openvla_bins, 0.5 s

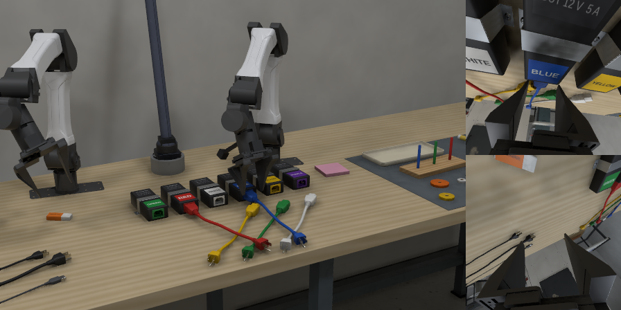R -418 72 1609, 50 86 -5, 83 -46 32, 75. L 50 89 1797, 24 97 -10, 88 -18 43, 52. Camera 719, -1 -94 -33

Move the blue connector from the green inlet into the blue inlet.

128 128 128 128 128 128 255 147 69 116 110 131 121 255
